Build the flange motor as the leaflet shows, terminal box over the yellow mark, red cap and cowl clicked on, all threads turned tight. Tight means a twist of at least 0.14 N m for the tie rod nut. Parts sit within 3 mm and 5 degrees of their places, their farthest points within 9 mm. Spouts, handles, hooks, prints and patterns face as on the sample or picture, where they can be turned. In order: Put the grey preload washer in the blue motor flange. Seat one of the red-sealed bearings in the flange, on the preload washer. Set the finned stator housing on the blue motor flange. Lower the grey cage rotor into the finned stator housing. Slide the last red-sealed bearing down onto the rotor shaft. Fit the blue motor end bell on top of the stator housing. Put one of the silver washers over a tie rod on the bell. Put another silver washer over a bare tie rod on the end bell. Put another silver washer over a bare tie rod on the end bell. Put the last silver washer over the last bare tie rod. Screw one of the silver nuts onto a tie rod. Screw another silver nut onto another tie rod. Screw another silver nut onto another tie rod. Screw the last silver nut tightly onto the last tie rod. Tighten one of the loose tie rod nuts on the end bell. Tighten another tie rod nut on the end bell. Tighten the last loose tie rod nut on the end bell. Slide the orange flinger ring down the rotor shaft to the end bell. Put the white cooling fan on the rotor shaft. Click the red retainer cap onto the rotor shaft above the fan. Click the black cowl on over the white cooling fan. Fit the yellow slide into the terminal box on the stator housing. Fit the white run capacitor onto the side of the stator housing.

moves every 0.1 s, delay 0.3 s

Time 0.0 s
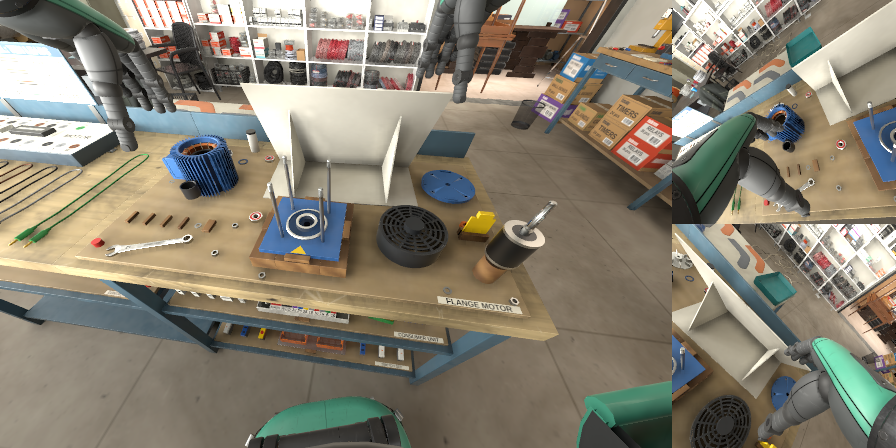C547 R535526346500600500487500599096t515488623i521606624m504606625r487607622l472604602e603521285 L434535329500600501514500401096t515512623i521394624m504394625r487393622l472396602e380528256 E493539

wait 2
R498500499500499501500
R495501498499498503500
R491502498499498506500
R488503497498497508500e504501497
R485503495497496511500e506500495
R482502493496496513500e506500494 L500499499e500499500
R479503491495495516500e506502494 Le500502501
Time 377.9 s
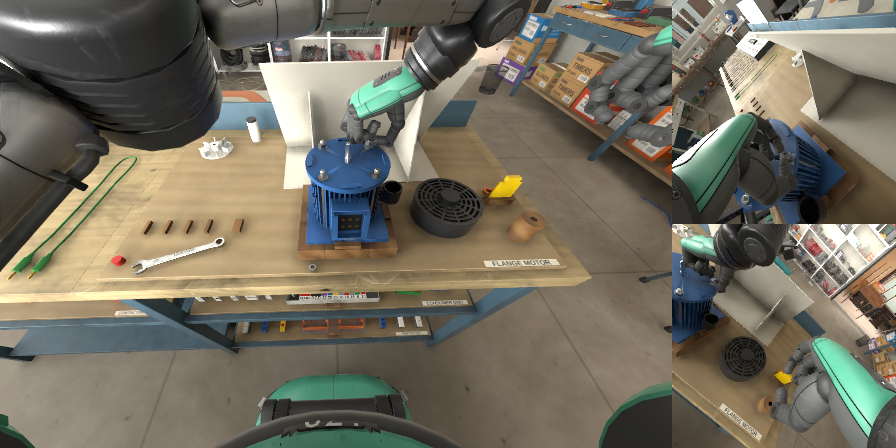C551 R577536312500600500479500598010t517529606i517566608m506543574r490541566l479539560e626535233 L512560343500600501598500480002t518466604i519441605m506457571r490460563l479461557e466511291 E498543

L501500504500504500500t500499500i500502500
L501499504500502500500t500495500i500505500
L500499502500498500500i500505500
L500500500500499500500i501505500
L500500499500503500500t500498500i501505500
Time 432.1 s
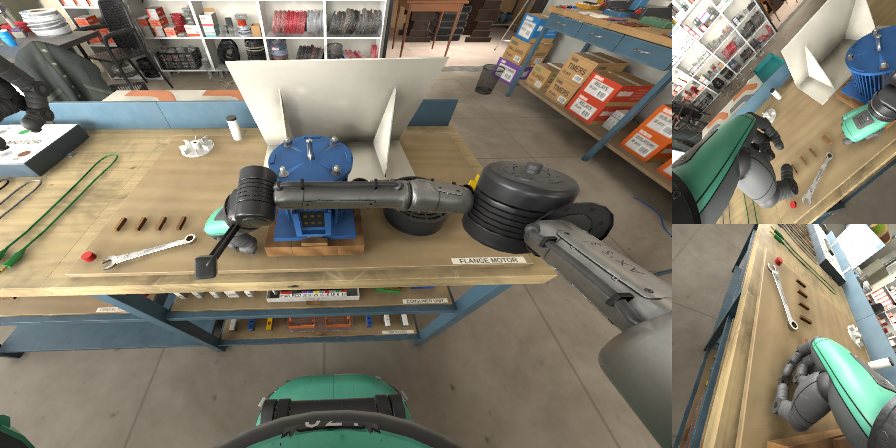C551 R447603314503599510407499536002t518534606i518559607m506543574r490541565l479539559e554554300 L413536306500600501486501401011t517472607i518434608m506457574r490460566l478461559e369532222 E498543

Ri501493497m500500497
Rt500507497i501492497m500500497r500500497l500500498
Rm500500497l500500498
R501501500m500500497r500501497l500500498
R501496500
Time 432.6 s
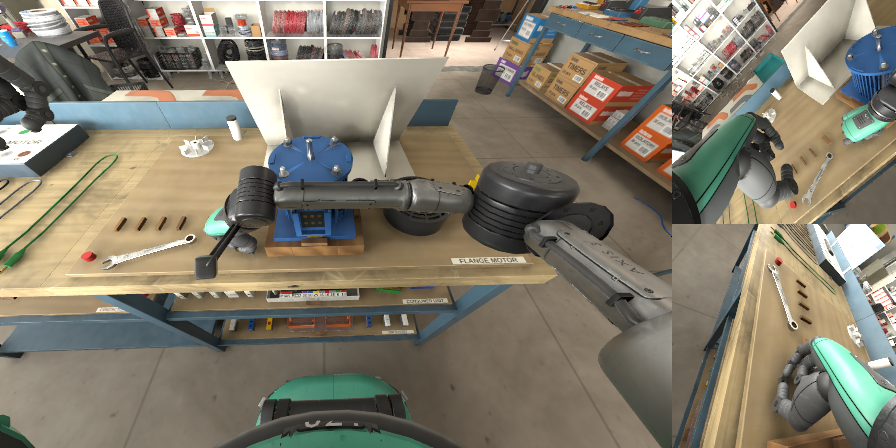C551 R447603314503599510407499536001t518535606i518559607m506543569r490541561l479540555e554554300 L413536306500600501486501401011t517472607i518434608m506457574r490460566l478461559e369532222 E498543

R501491500m500501498r499501498l500501498
R500483500
R500477500500499500500
R500472499500496500500m500501499r500501499l500501499
R500470500500492500500
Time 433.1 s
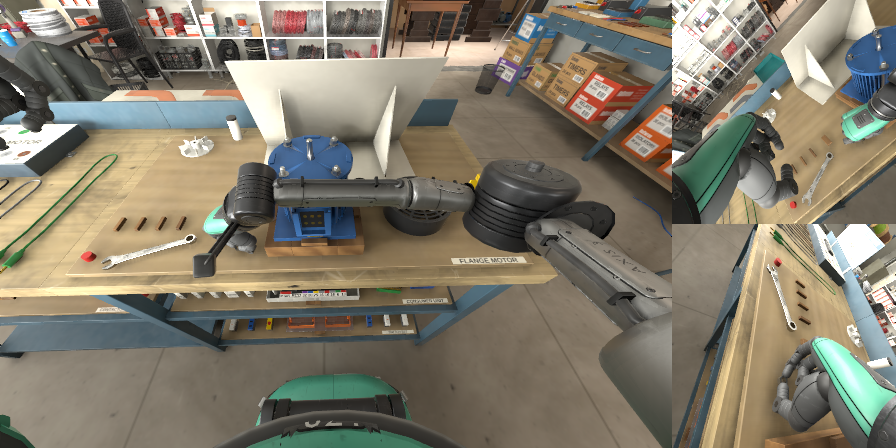C551 R447601314503599510407500536001t517535606i518558608m506544564r490542557l479540552e554553300 L413536306500600501486501401011t517472607i518434608m506457574r490460566l478461559e369532222 E498543

R500462500500487500500
R501453501500484500500e501477504
R505448502500482500500e503476503
R510449504500482500500
R519454507499481500500
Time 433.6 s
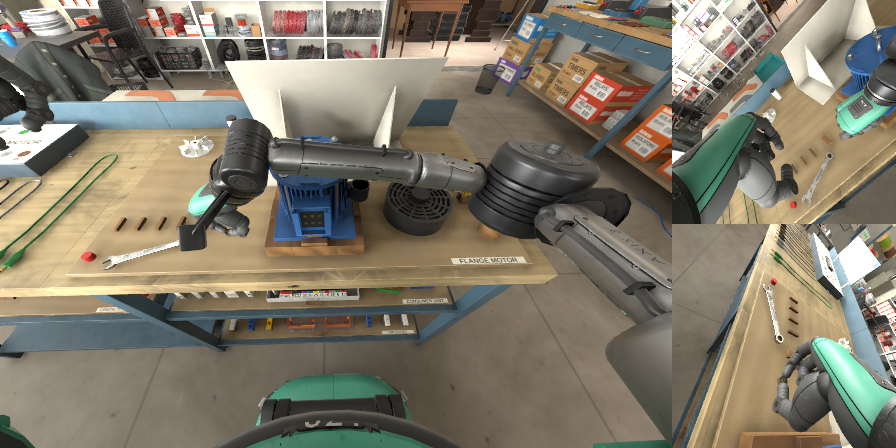C551 R447584314502599510403500522002t517535606i518558608m506545563r490542556l478542551e554544302 L413536306500600501486501401011t517472607i518434608m506457574r490460566l478461559e369532222 E498543

R528461510499481500500
R536467515500481500500
R541473518500481500500
R540478517500483500500
R535484514500487500500
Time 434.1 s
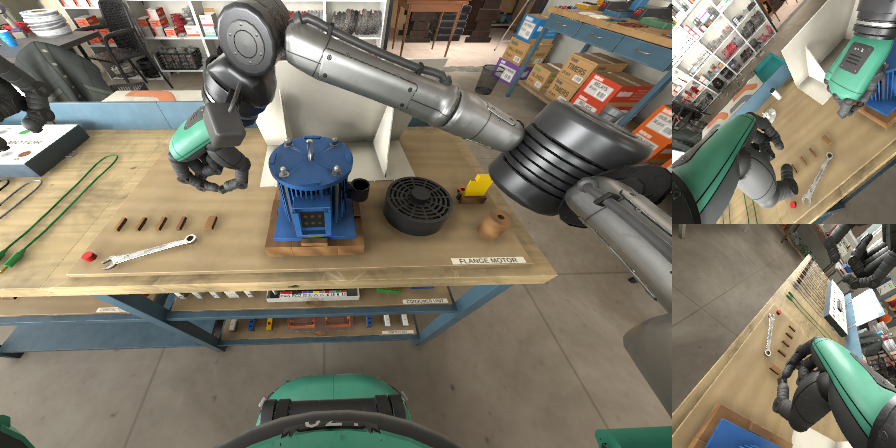C551 R455562317499599510400499492002t517535606i518558608m506545563r490542556l478542551e558538303 L413536306501600501486501401011t517472607i518434608m506457574r490460566l478461559e369532222 E498543

R526491510500490499500
R517498507499493499500
R508504504
R503509502
R501507500
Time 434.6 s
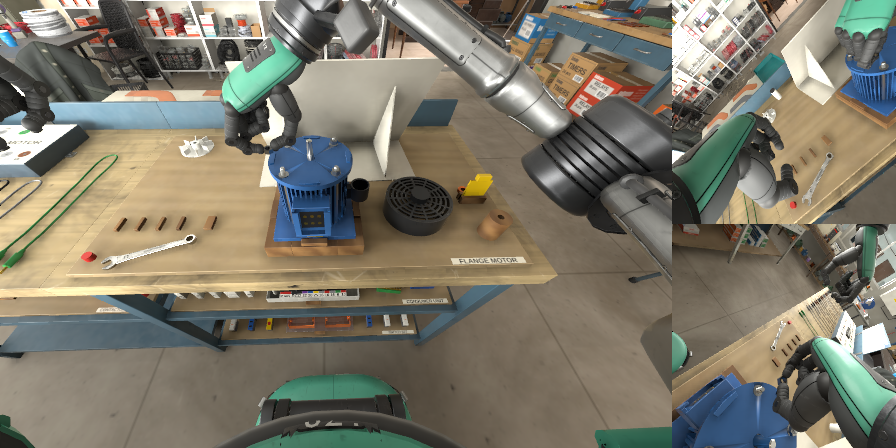C551 R473551325495599510406499465002t517535606i518558608m506545563r490542556l478542551e567538302 L413536306500600501486501401011t517472607i518434608m506457574r490460566l478461559e369532222 E498543

hold
R500500500
hold
R500500499
R501502497e503498500
R502505494
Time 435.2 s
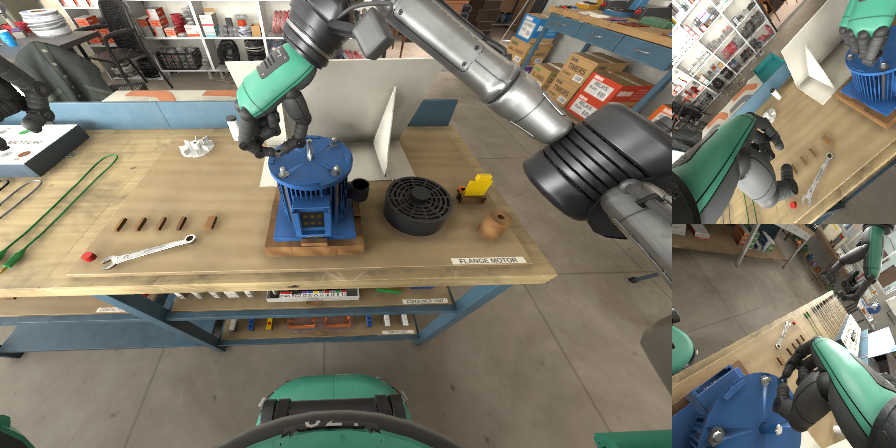C551 R475554326495599509407499463002t517535606i518558608m506545563r490542556l478542551e568539301 L413536306500600501486501401011t517472607i518434608m506457574r490460566l478461559e369532222 E498543

R502507493
R501508494
hold
hold
R500500500
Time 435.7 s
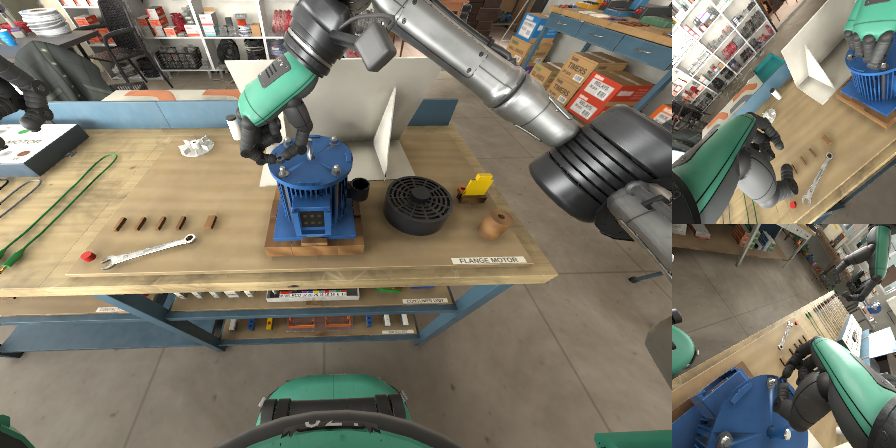C551 R475556323495599509407499463002t517535606i518558608m506545563r490542556l478542551e570539301 L413536306500600501486501401011t517472607i518434608m506457574r490460566l478461559e369532222 E498543

hold
Rt501507497i502492495r500501500
R500501500
R500503500
R500505500
R501505500
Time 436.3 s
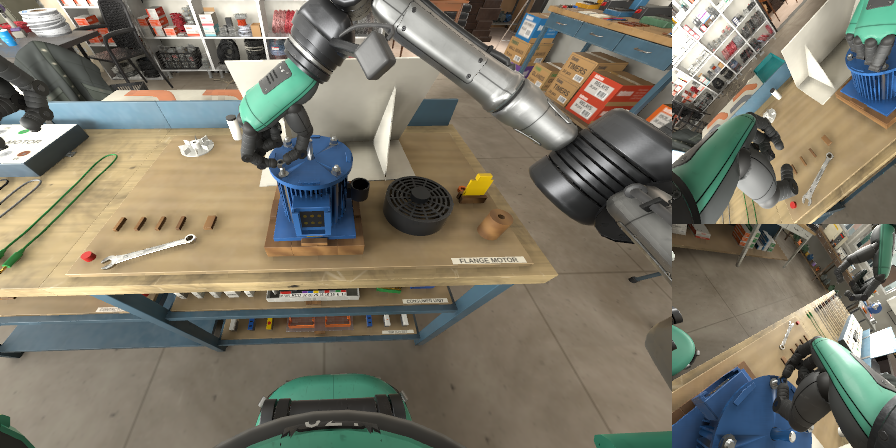C551 R475557323495599509407499463002t517535606i519558608m506545563r490543556l478542551e570540301 L413536306500600501486501401011t517472607i518434608m506457574r490460566l478461559e369532222 E498543

R501504500
R500503499
R500502499
hold
hold
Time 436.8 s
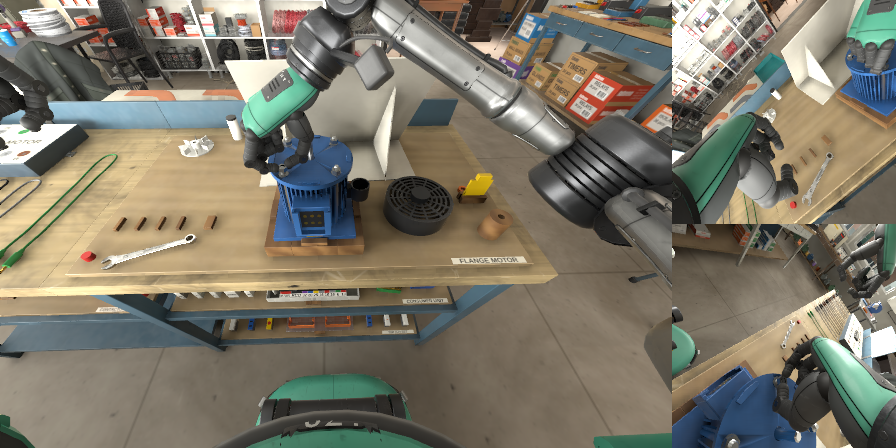C551 R476559323495599509407499463002t517535606i519558608m506545563r490543556l478542551e571542300 L413536306500600501486501401011t517472607i518434608m506457574r490460566l478461559e369532222 E498543

R501502499
R501503499
hold
hold
R500503500495502497500
R500503500490503495500
R500503500492502496500
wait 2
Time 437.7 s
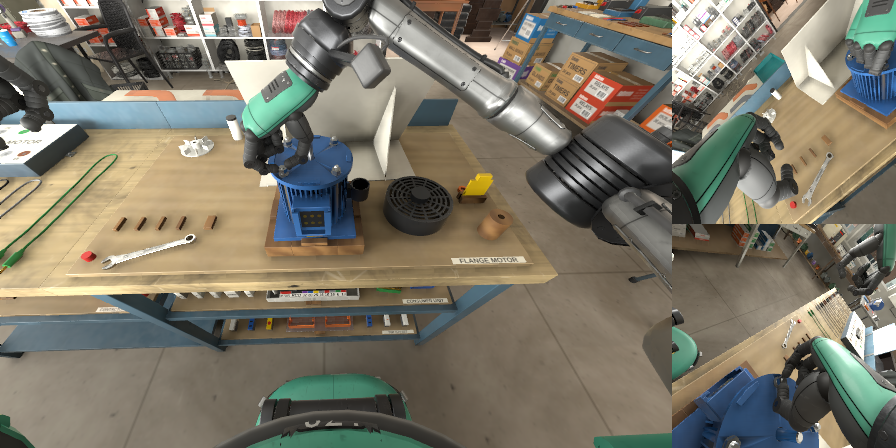C551 R476559323498600503406499465002t517535606i519558608m506545563r490543556l478542551e569541301 L413536306500600501486501401011t517472607i518434608m506457574r490460566l478461559e369532222 E498543

R501502500500523500500t502508497i501491495
R502502500500545500500t502510496i501490494
R502502500500555500500e530487492
R502502500500555500500
R501502500500555500500
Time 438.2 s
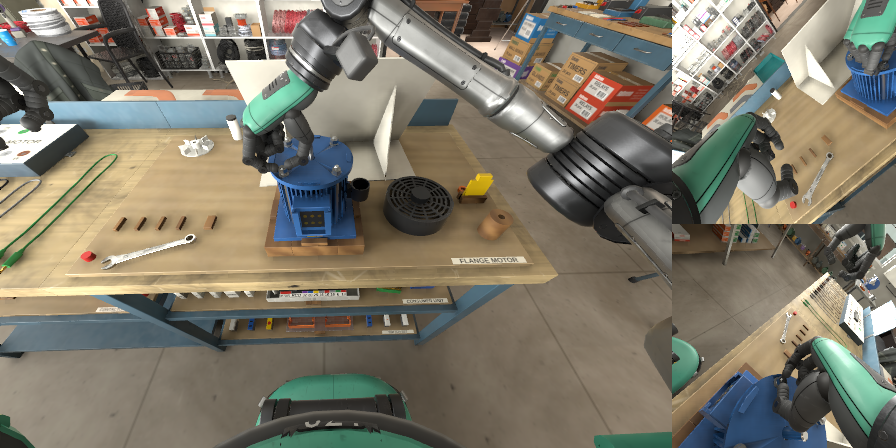C551 R476559323500600500401500486002t517535606i518558607m506545563r490543556l478542551e570541301 L413536306501600501486501401011t517472607i518434608m506457574r490460566l478461559e369532222 E498543

R501502500500556501500
R501501499500556501500
R500501499500556500500
R500502500500556500500e460481508
R499501499500556500500e457468504
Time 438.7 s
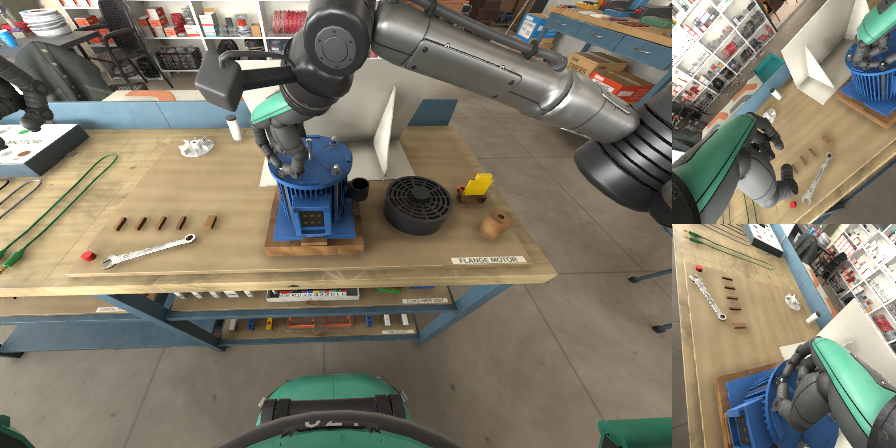C551 R477559323500600500434500575002t517535606i518558607m506545563r490543556l478542551e577533299 L413535306500600501486501401011t517472607i518434608m506457574r490460566l478461559e369532222 E498543

R499501499500556499500e454454498
R499501499500553499500e455451492 Le499502501
R499501500500534499500e471468492
R499501501500514500500
R500501501500503500500
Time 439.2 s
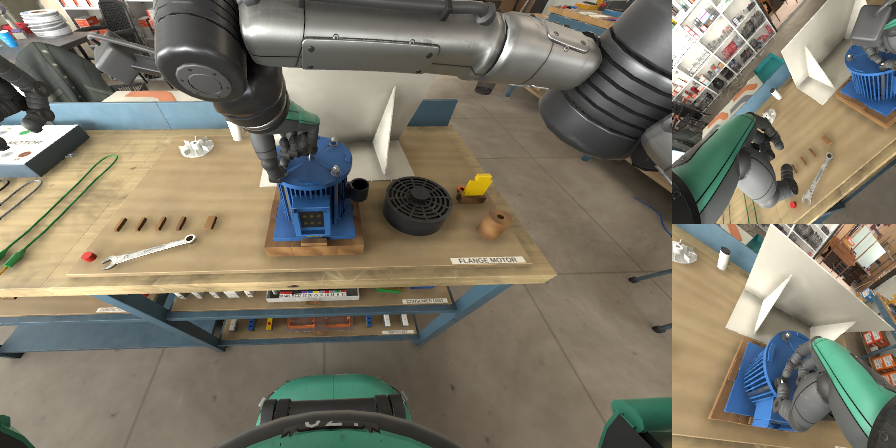C551 R477559322500600500536501593002t517535606i518558607m506545563r490543556l478542551e554513300 L413536306500600500486501401011t517472607i518434608m506457574r490460566l478461559e369532222 E498543

hold
Rt502508497i502492496
R499501501500502500500t501503499i501497499e498495498
R499501501500503500500t500499500i500501500e498492497
R500502501500501500500i499502500e500492497
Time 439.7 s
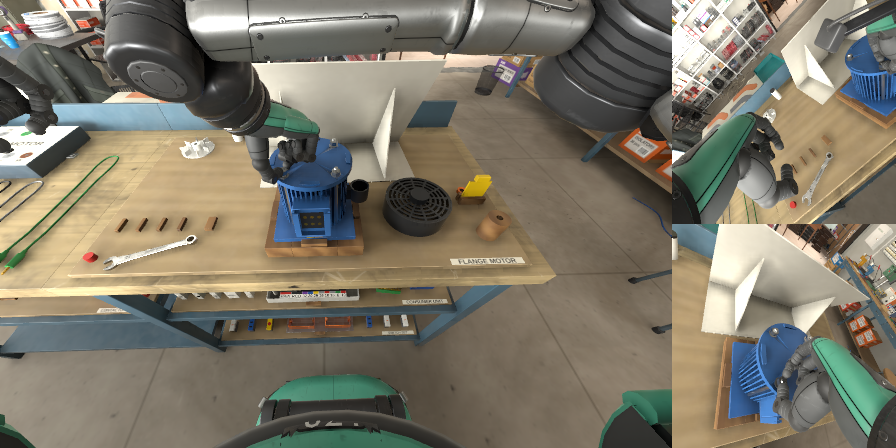C551 R477560323500600500547500588002t517535606i518558608m506545563r490543556l478542551e551511300 L413536307500600501486501401011t517472607i518434608m506457574r490460566l478461559e369533222 E498543

R501502501500494500500t500498500i499503500e507494498
R502502501500476500500t500497501i499503500
R501501502500457500500t500494501i499506500m500499502r500499501l500499501
R501500502500447500500t500493501m500499505r500500503l501497503
R500499501500445500500t500495500m500498507r500498506l500499504
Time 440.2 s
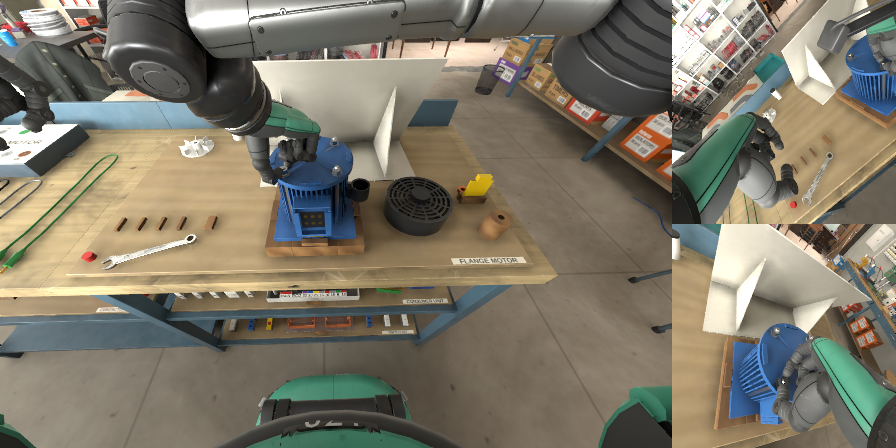C551 R477560323500600500543500590005t517533606i518561608m506545563r490543556l478542551e552508298 L413536306501600501486501401011t517472607i518434608m506457574r490460566l478461559e369533222 E498543

R499499501501445501500t501499500m500499507r500499503l500499503
R498500501501445501500m500500506r500497504l500500505
R498499501500445501500r500498504e530522495
R498499501500446501500l501500504
R498499501500447501500
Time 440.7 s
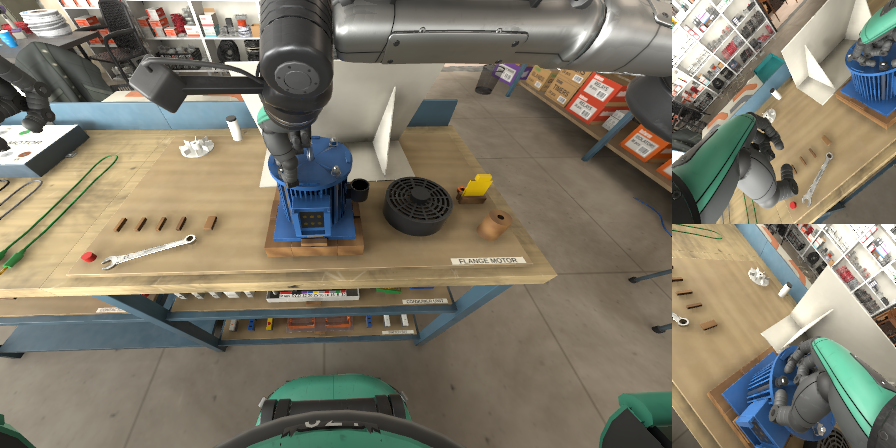C551 R477561323501600500452501588013t517526607i517566608m506543571r490541561l478539555e573515298 L413536306501600501486501401011t517472607i518434608m506457574r490460566l478461559e369533222 E498543

R498499501500447501500r500501501
R498499500500447501500r500501501
R498500499500446501500m500500501
R498500499500445501500e463513511
R498500499501445500500t500503500i500498500
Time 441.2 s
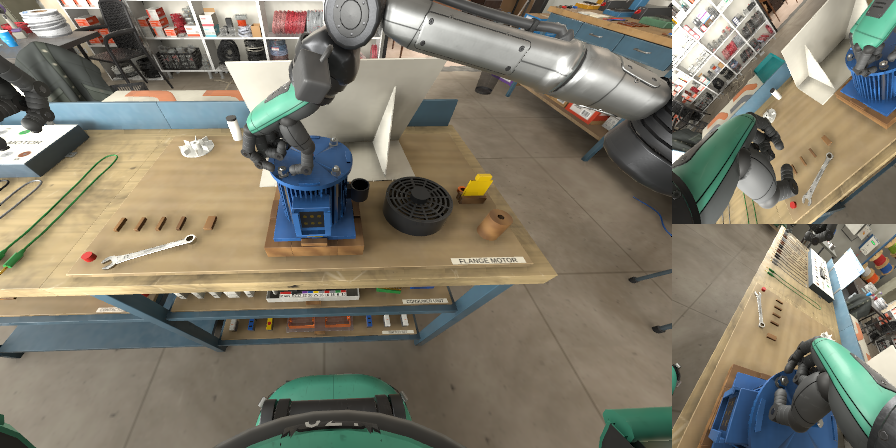C551 R476560323501600500401501510013t518527607i517566608m506543574r490540565l479539559e579527298 L413536306500600501486501401011t517472607i518434608m506457574r490460566l478461559e369532222 E498543

R499499498501445500500t500504499i501497499m500500499
R499500497500448500500t500502500i500499500m500501500
R499500498500465500500t500503499i501497499m500500499
Rt500499500i500500501m500500501e486494500
Rt500499500
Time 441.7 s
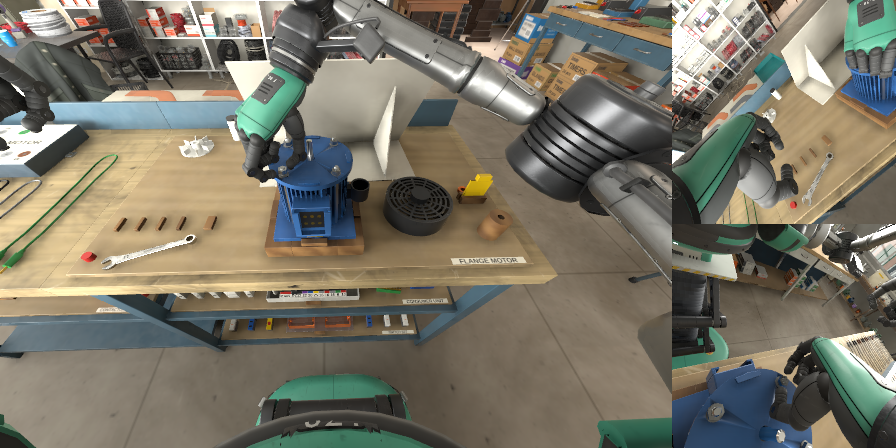C551 R475560322499600499444499417009t518530606i518564607m506544574r490540566l479539560e554533303 L413536306500600501486501401011t517472607i518434608m506457574r490460566l478461559e369532222 E498543

hold
hold
hold
R500500501500498500500t500505500i500494500
R501500501500496500500
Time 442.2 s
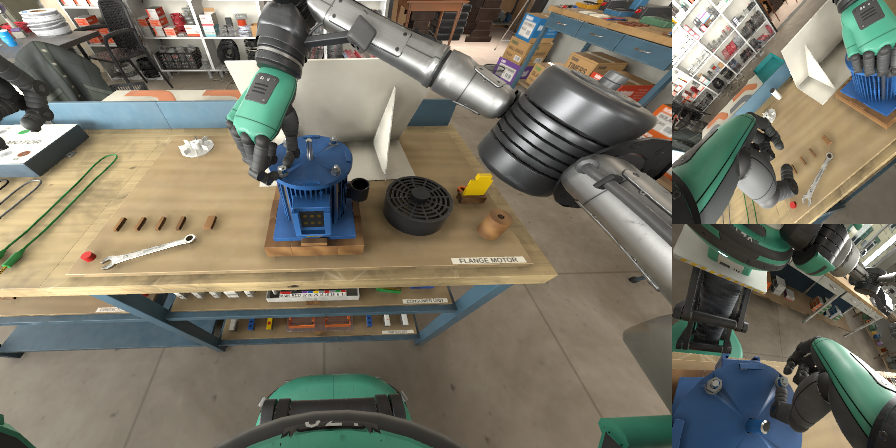C551 R475560322500600500454500411009t518529606i518564608m506543575r490540566l479539560e551531303 L413536306500600501486501401011t517472607i518434608m506457574r490460566l478461559e369532222 E498543

R501500501500499500500i501494500
R500500500500506500500t500502500i501494500
R501500501500524500500t500500499i501496498m500500499
R501500502500543500500t501506496i502492494m500500497r500500498l500500498
R502500503500552500500t501512493i502488491r500500497e552500494
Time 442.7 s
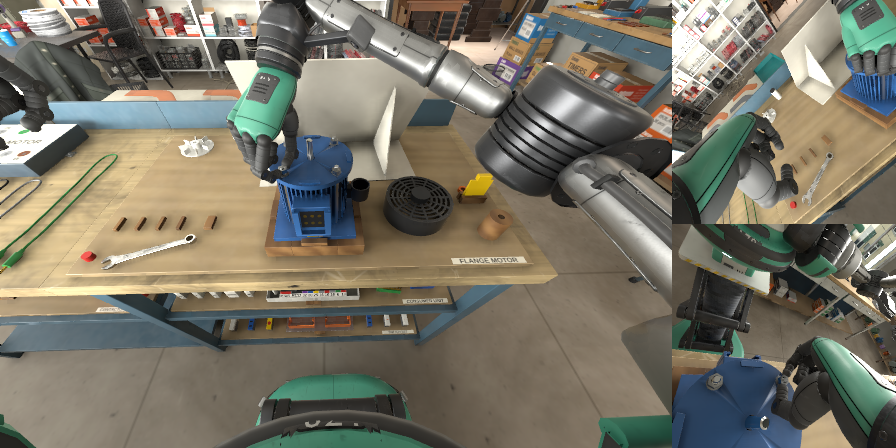C551 R475560323500600500456500410002t518534607i518559609m506543575r490540566l479539560e550531303 L413536306500600501486501401011t517472607i518434608m506457574r490460566l478461559e369532222 E498543

R503499502500554500500t501513493i502487492m500500497l501500497
R503498502500555501500t502514493i502486492m500500497r500500497
R502498501500555501500i502485492m500500497r500500497l501501498
R502498501500553501500m500500497r500500497l500500498e528476488
R503498500500552501500i503486492m500500497r500500497l500500498
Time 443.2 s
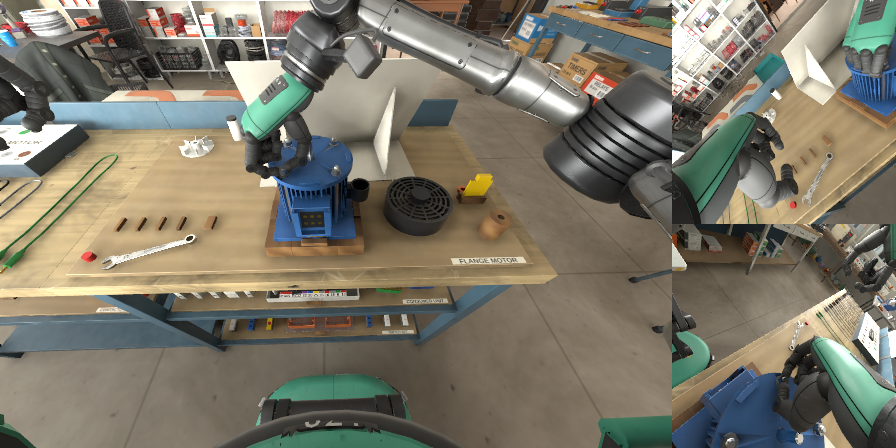C551 R476561323501600500405501469000t517535605i519557607m506544571r490540563l479539557e569532301 L413536306501600501486501401011t517472607i518434608m506457574r490460566l478461559e369532222 E498543

R502499500500553501500
R502499499500554501500m500500497r500501497l500501498
R502499499500554500500e481472501
R502499499500554500500
R501499499500555500500m500501498r499501499l500501498
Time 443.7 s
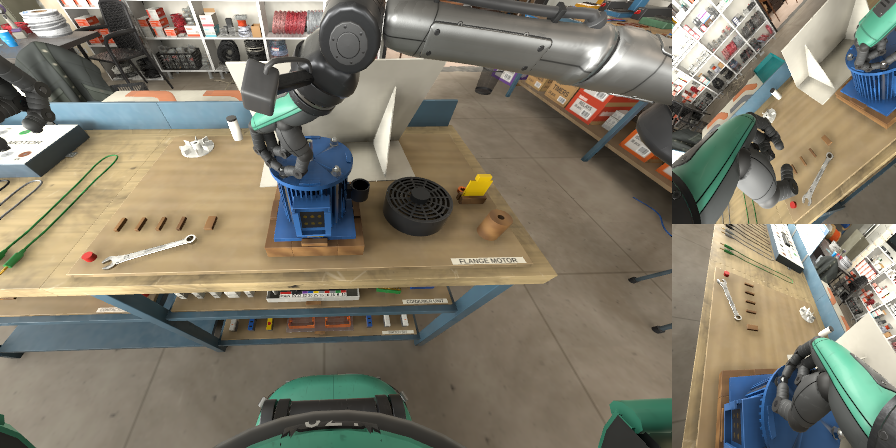C551 R477561324500600500420500561000t518535606i519556608m506544566r491540559l479540554e581521296 L413536306500600501486501401011t517472607i518434608m506457574r490460566l478461559e369532222 E498543

R501499499500555500500e454481504
R500499499499554500500
R500499499499552500500t501512494i502489494r500501499e451486499
R500498499500537500500t501505498i501496498r500501500e465486496
R500499500500518499500t501500500i500501500r500499500
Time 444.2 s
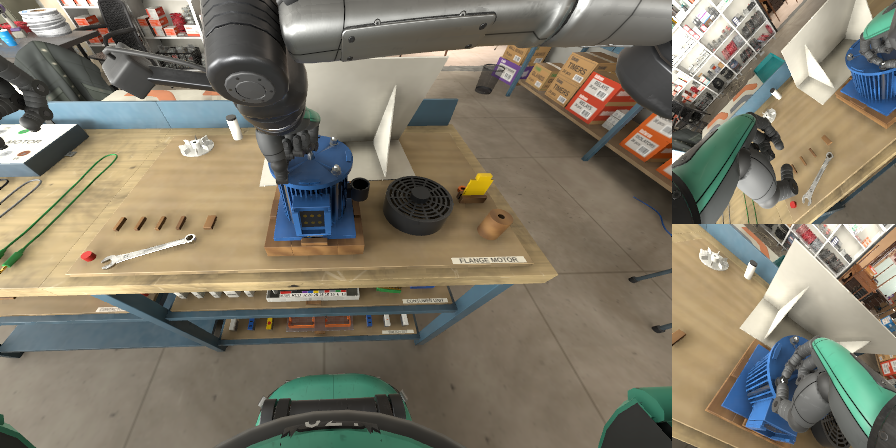C551 R477560323500600500506500600001t518534606i519556608m506545563r490542556l478541551e565509298 L413535306500600501486501401011t517472607i518434608m506457574r490460566l478461559e369532222 E498543

R501499501499504500500t501499500l500500501e495496498
R501500501499495500500t501498499i500501499e504498499
R500500502499477500500t500497499i500502499
R500500502499458500500t500495499i499506499m500499502r500500501e538502499
R500501501499447500500t499493500i499508500m500499505r500500502l501498503
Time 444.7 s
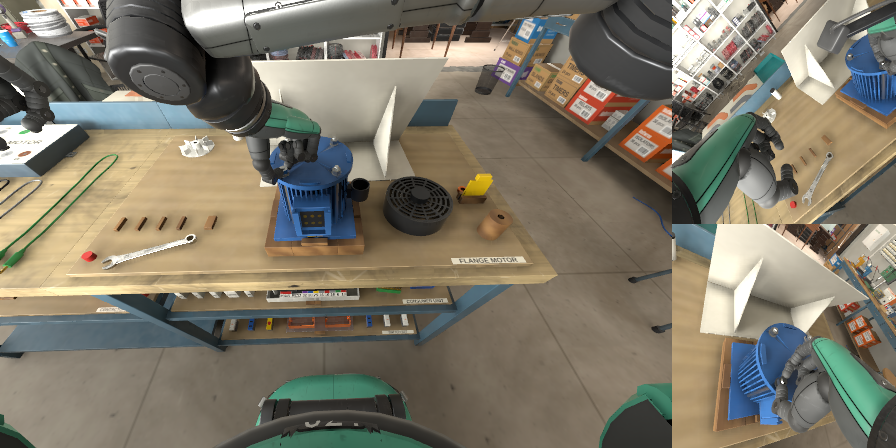C551 R478560322500600501545499589004t518532607i518558608m506545563r490541556l478541551e551504297 L413536306500600501486501401011t517472607i518434608m506457574r490460566l478461559e369532222 E498543

R500500501499445500500t499493500m500500506r500500505l500499503
R499500501499444501500t499499500m500500506r500499504l501499506e545522497
R499500501500444501500t500503500m500500506l501499504
R498500501500445501500r500500502l501499504
R498499501500446501500m500500503r500500502l500500502e519526500
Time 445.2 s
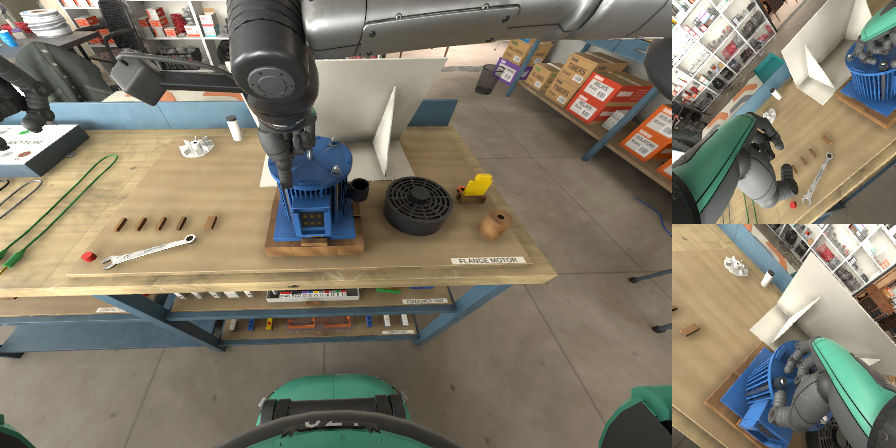C551 R477560323501600500470501595016t517524606i517566608m506544568r490541560l478540554e568507296 L413536306500600501486501401011t517472607i518434608m506457574r490460566l478461559e369532222 E498543

R498499500500447501500r500500502
R498499500500447502500r500500502
R497501500499446501500r500500502
R498501500499446501500r500500502
R498500499500445501500e461515513
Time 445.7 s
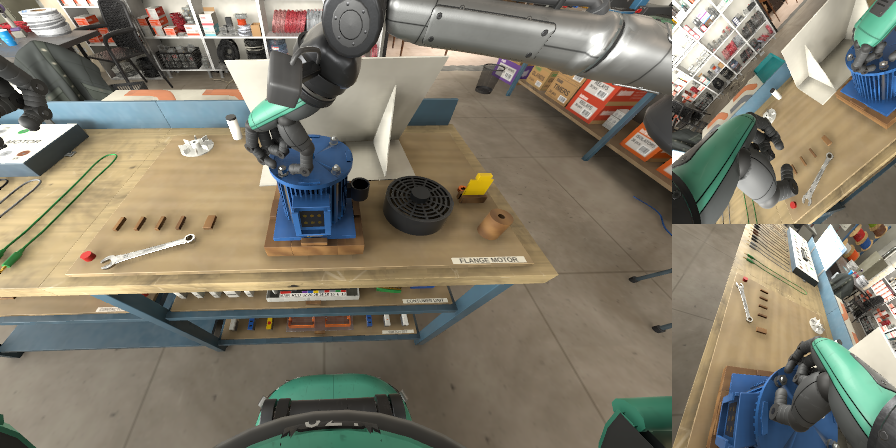C551 R476560323502600501404501529012t517528606i517567608m506544574r490540564l478539559e581520296 L413535306500600501486501401011t517472607i518434608m506457574r490460566l478461559e369532222 E498543

R498500498500445500500t500501500i500499500
R498499498500445500500t500502499i500498499
R499500498500445500500t500500501i500499500e445497504
R499500498500459500500t500504500i500495500
R499500499501479500500
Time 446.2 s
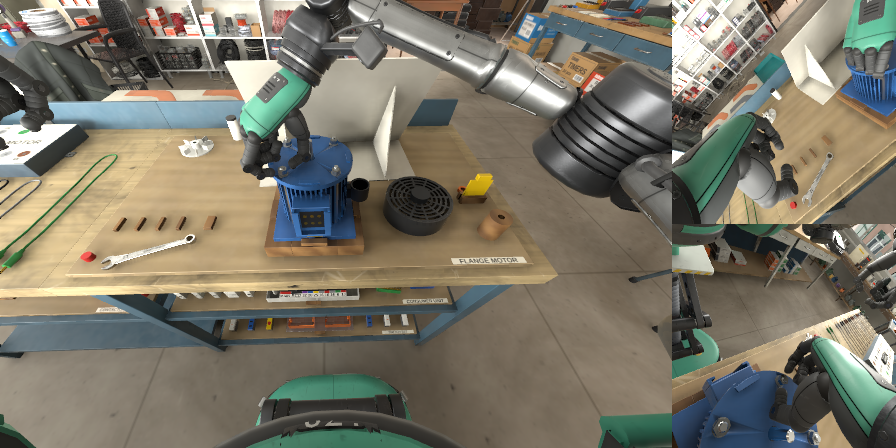C551 R475560323500600500423500436012t517528606i517566608m506544574r490540566l478539559e565531302 L413536306500600501486501401011t517472607i518434608m506457574r490460566l478461559e369532222 E498543

R501500500501494499500t500504500i501495500
R502499500501502499500i501495500
R501500501500519499500t500502500i501495500
R500500502500539500500t500502500i499500500e540503500
R501500502500551500500t500501498i500497498
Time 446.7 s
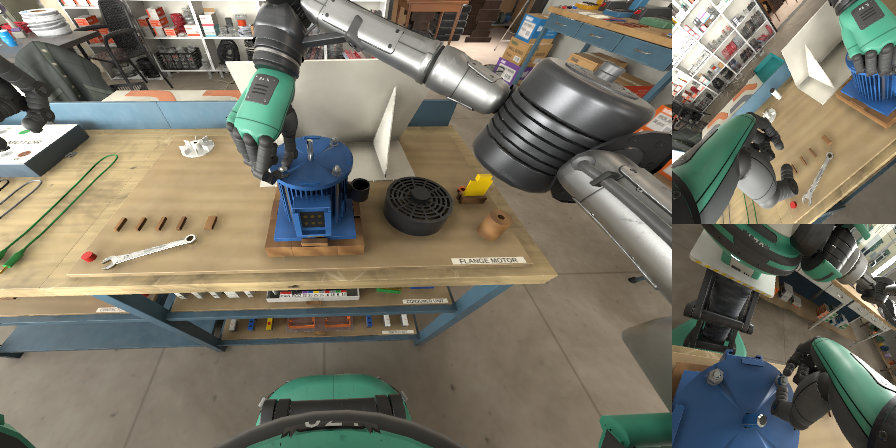C551 R475560323500600500462500408004t517532606i518560608m507544574r490540566l478539559e549530303 L413536306500600501486501401011t517472607i518434608m506457574r490460566l478461559e369532222 E498543

R503500502500554500500t501507496i502491495m500500497r500501498l500500498e554497492
R503499501500555501500t502512493i503486492r500500497l501500497
R502499501500555501500t503513494i503486492m500500497r500500497
R502498499500554501500t503514493i503486492m500500497r500500497l501501498e534478486
R503498498500553501500i503486493m500500497r500500497l501500498
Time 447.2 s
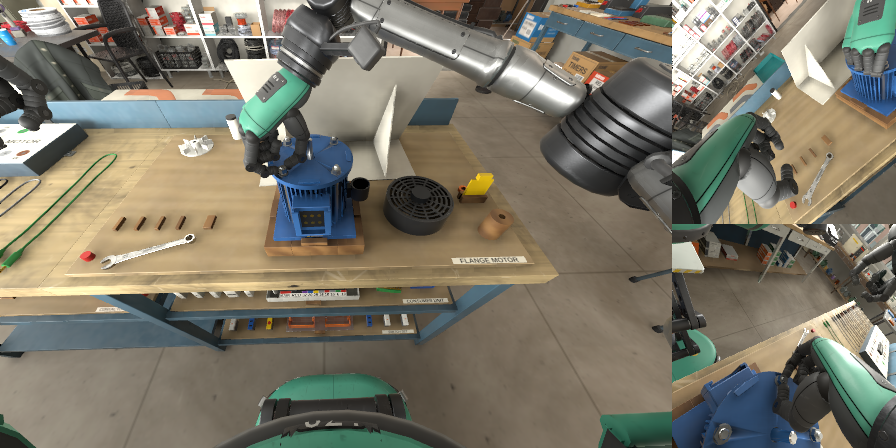C551 R476560323501600500405501468001t517535605i519557607m507544572r490540564l479539558e572529300 L413535306501600501486501401011t517472607i518434608m506457574r490460566l478461559e369532222 E498543

R502498496500552501500m500500497r500500497l500500498
R501497495501551501500m500500497r500500497l500500498e500468492
R501497494501552501500e488467495
R500498494501553501500t503512493m500500497r500501497l500501498e477471499
R499498495501554500500e465474502
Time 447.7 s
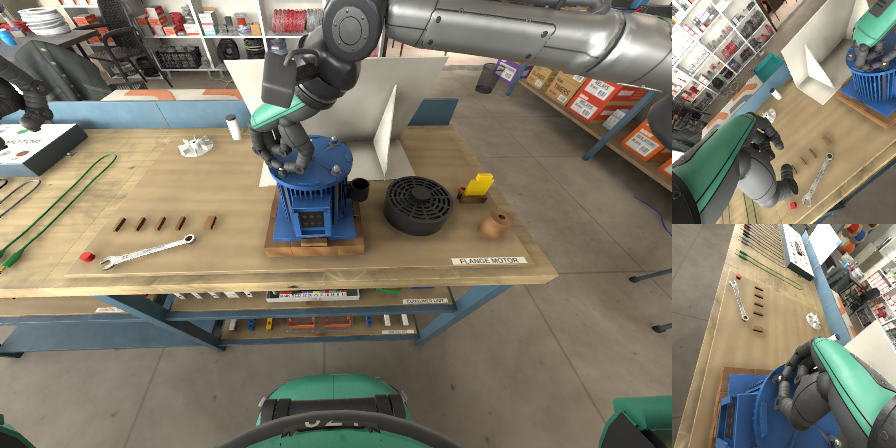C551 R477561324501600499414501551000t516537605i519554607m507544568r490540560l479540554e581519295 L413536306500600500486500401011t517472607i518434608m506457574r490460566l478461559e369532221 E498543

R498498495500554500500t504514492i503486492m500501497l500501498e455477503
R497498496500555500500r499501499e450480502
R496498496501555500500e447486501
R495498496501544499500t503507497i501494497e456492500
R494497497501524499500t500497501i499502501m500499501r501499500l500500501
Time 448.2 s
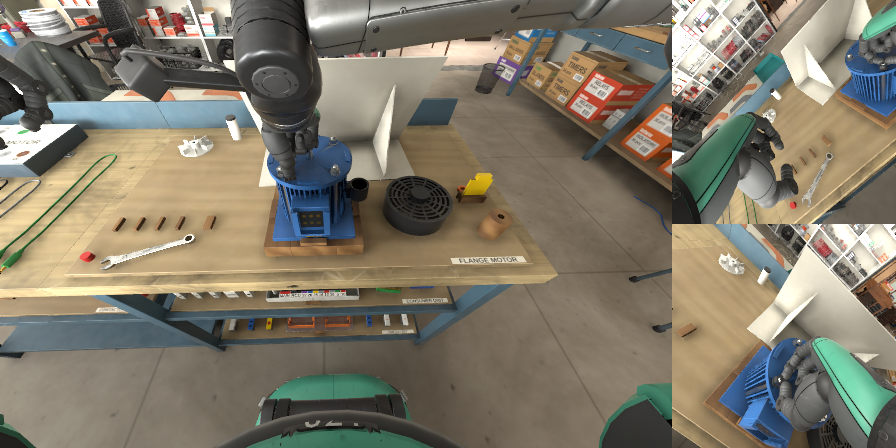C551 R478561323499600499492501600000t515538605i519553607m507544563r490541557l479541552e568505295 L413535306500600501486501401011t517472607i518434608m506457574r490460566l478461559e369532222 E498543

Rt501496501i500503501
R495498499500500500500t502495501i500503500m500500501
R496500501500486500500t503495501i500503499
R496500502500466500500t503495501i500502499
R496500502500451500500t504489501i498510499m500499504r500499502l500500502e542507499
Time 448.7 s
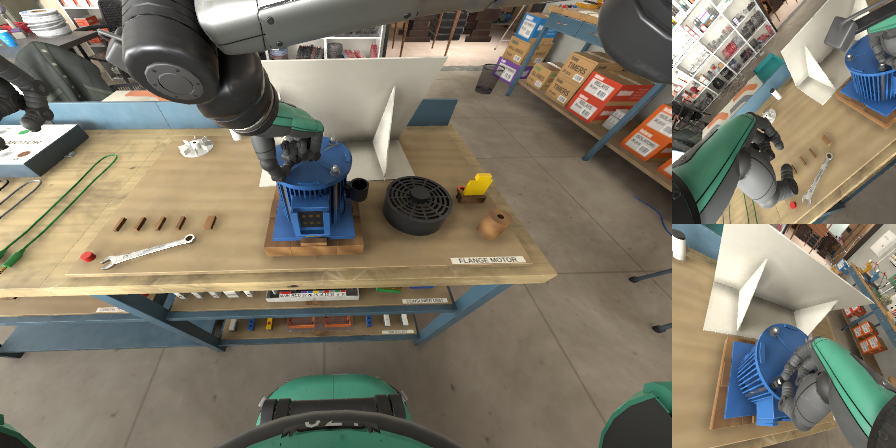C551 R478560322499600500542500591000t512538605i519555608m507544564r491541557l478541552e553501296 L413535306500600501486501401011t517472607i518434608m506457574r490460566l478461559e369532222 E498543

R497500502501446500500t506488502i498512499m500500506r499501505e545513498
R499500502501445500500t504491501m500499507r499500505l501498504
R500500501500445500500t502500500i500502500m499500506l500499503
R500500501500446501500t500503500i500499501r500500502l500500503e532524496
R499499501500448501500r500500502l500500502
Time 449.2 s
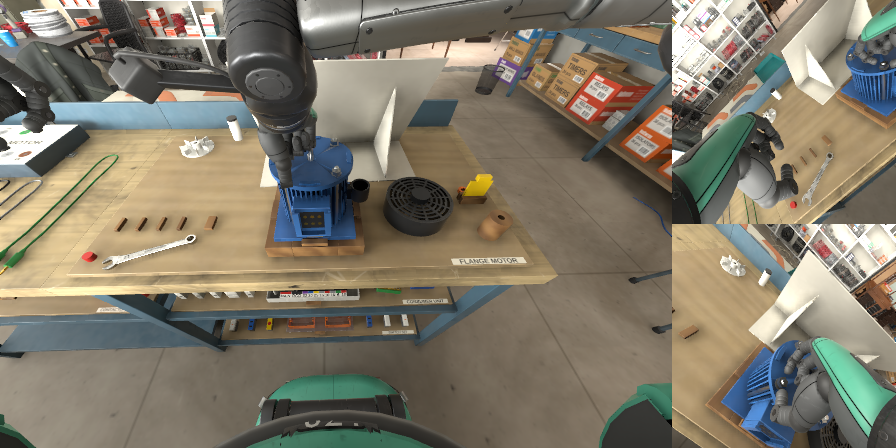C551 R477561323500600500473500596015t517525606i517567607m507544569r490541560l478541554e568505295 L413536306501600501486501401011t517472607i518434608m506457574r490460566l478461559e369533222 E498543

R498499501501449501500m500500501r500500502
R498499501500449501500t500501500i500499500r500500502l500500501
R498500500500448501500r500500502l500500501
R498500500500446500500
R498501499500446500500e465518513
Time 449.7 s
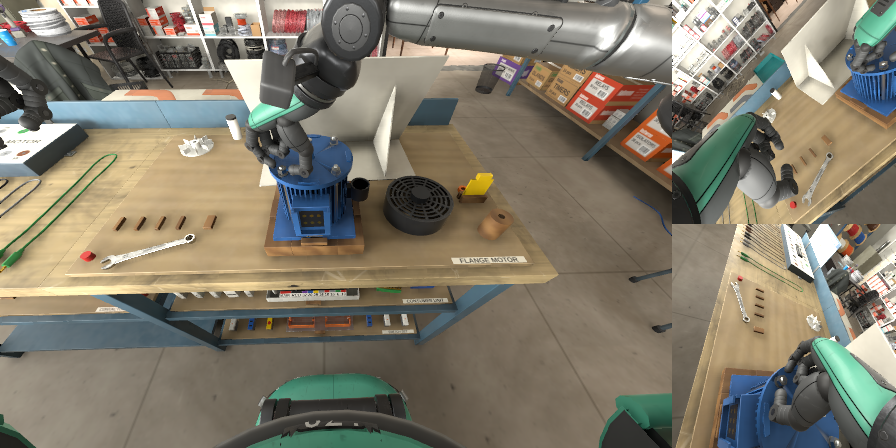C551 R476560323501600500406501534013t517527607i517567608m506543574r490540564l478540558e581517295 L413535306500600501486501401011t517472607i518434608m506457574r490460566l478461559e369532222 E498543

R498500498500446500500l501499501
R498500498501446501500
R499500498501445500500t500505498i501495498m500500499r500500499l501500499e446500506
R499500498500453500500t500501500i500499500m500500501r500500501l501500500
R500499499500474499500t501506498i501494498m500500499r500500499l500500499
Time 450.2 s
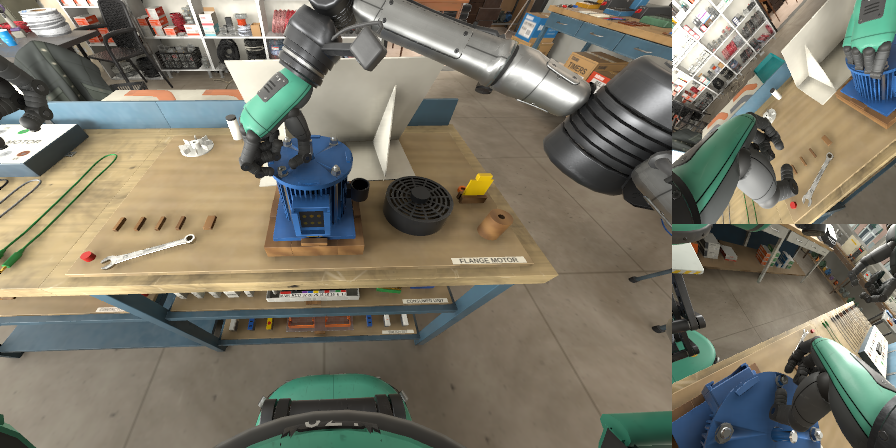C551 R475560323500600500425500434012t517527607i517567608m506543574r490540566l479539560e562530302 L413536306500600501486501401011t517472607i518434608m506457574r490460566l478461559e369532222 E498543

Rt500499500i500500501m500501501r500500501l500500501
Rt500504498i500495498m500501498r500500498l500500499
R501500500501500500500t499497501i499502501m500500501r500500501l500500501
Rt500498501m500500501
Rr500500501
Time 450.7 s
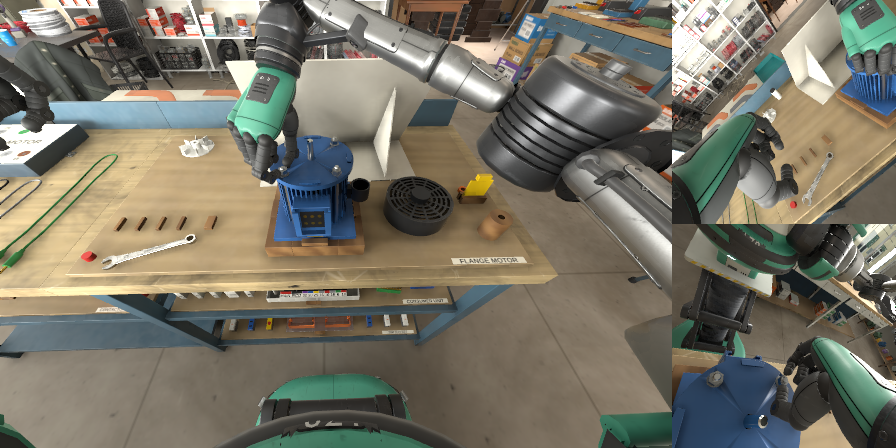C551 R475560323500600499459499409007t518531605i518563607m506543573r490540566l479539559e550530303 L413536306500600501486501401011t517472607i518434608m506457574r490460566l478461559e369532222 E498543

R499500500500499500500t500499501
R499500499500494500500
R498500499500491500500t500504500i501496500
R498499499500492500500t500505500
Ri500495500
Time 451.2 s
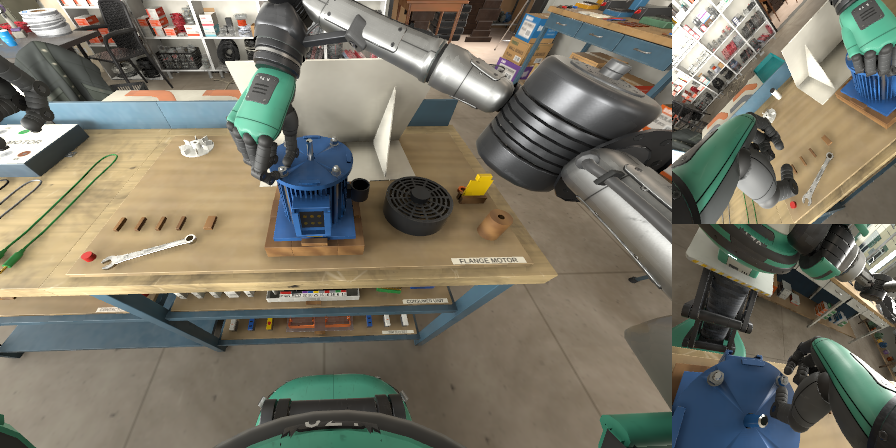C551 R475560323500600500461500408009t518530606i518564607m506544574r490540566l479539560e549530303 L413536306500600501486501401011t517472607i518434608m506457574r490460566l478461559e369532222 E498543

R500499500500501500500t500498500i500495500
R501500500500511500500i500495500
R501500501500530500500i500498500e533501501
R501500502500546500500t501504498i501496498m500500499r500500499l500500499
R502499503500553500500t501511495i502492494m500500497r500500497l500500497
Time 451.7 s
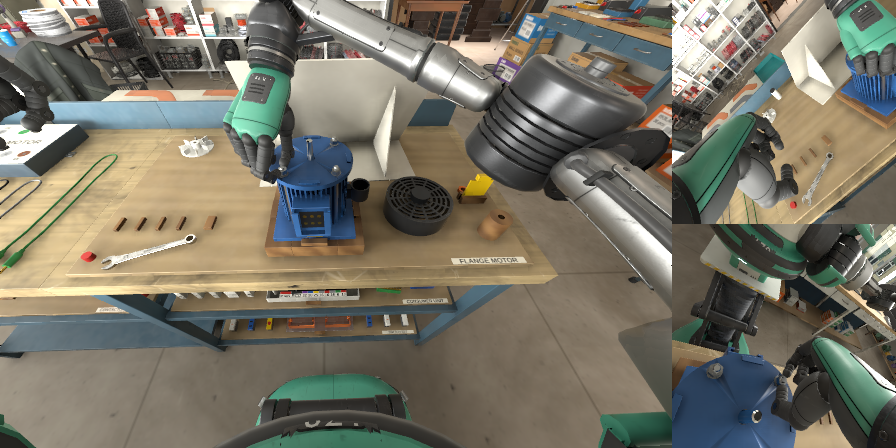C551 R474560322500600500467500406004t518532607i518558608m506544574r490540566l479539560e546529303 L413536306500600501486501401011t517472607i518434608m506457574r490460566l478461559e369532222 E498543

R503500502500555500500t502515492i503487491l501500497e552495492
R503499501500555501500t502514493m500500497r500500497
R502498499500554501500t502514493i503486492m500500497r500500497l501501498e540482487
R502498498500553501500m500500497r500500497l501500498
R501498498500552502500m500500497r500500497l500500498e520470487
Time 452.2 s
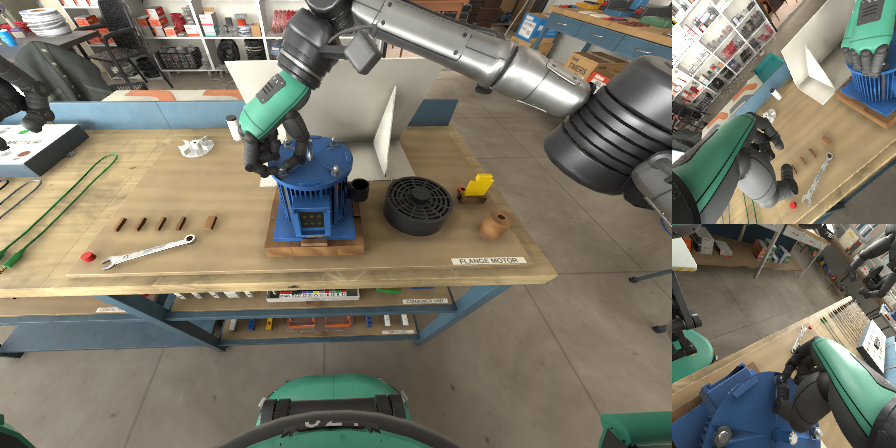C551 R475561324501600500404501472001t518534605i519556607m506544571r490540563l479539557e572528300 L413536306501600501486501401011t517472607i518434608m506457574r490460566l478461559e369532222 E498543

R500499497500551502500t502514493m500500497r500500497l500500498
R500499497500552501500
R499499497500553500500i503486491m500500497r500501498l500501498e485468496
R499499497500554500500
R498499497501554500500e462473501
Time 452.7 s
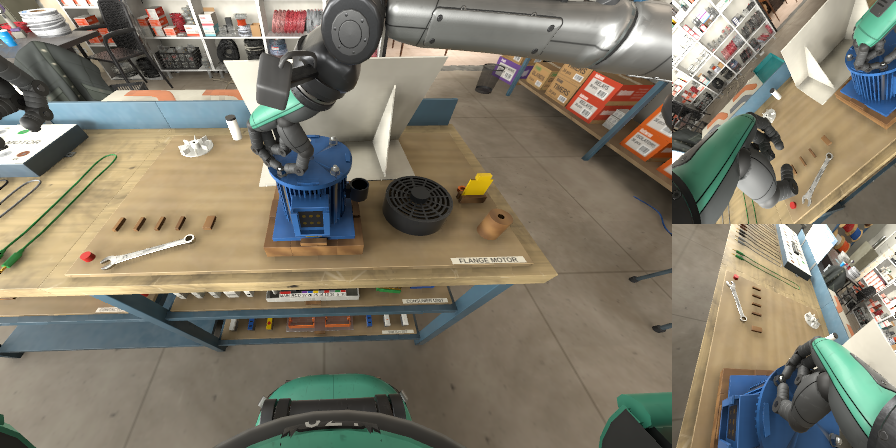C551 R476560324500600499415500553000t517535606i519556608m506544566r490540559l479540554e581517295 L413535306500600501486501401011t517472607i518434608m506457574r490460566l478461559e369532222 E498543

R498499498501554500500m500501498r499501499l500501499
R497499498501555499500e449479500
R497499499501551499500t502510495i502490494m500501500r500501499
R497499500501533499500t501503499i501497499m500499501r501500500l500499500
R497499501500514499500t501499500i500501500
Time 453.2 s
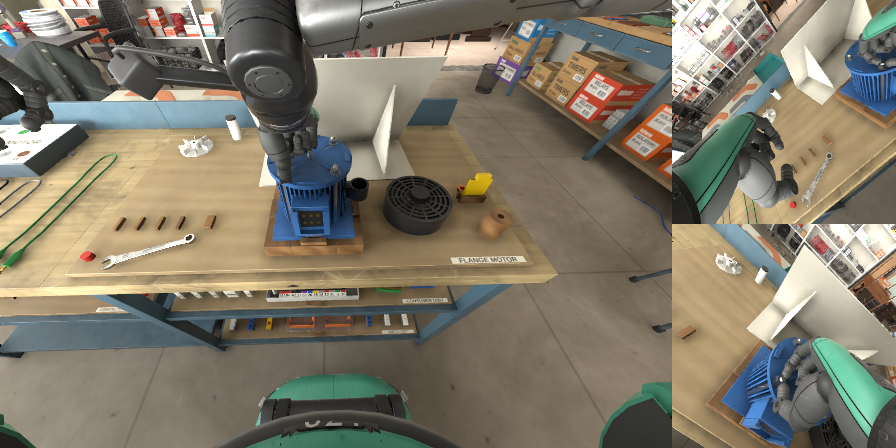C551 R477560323499600499496501600001t517534606i519556608m506544563r490541557l478541552e567503295 L413535306500600501486501401011t517472607i518434608m506457574r490460566l478461559e369532222 E498543

R498499501500502499500t501498500r500499501
R498500501500493500500t501498499i499501499
R499500502501474500500t501497499i500502499
R499500502500456500500t501494501i499508499m500500502r500500502l501500502e539507499
R500499502500448500500t501492501i499509499m500500506l501499503
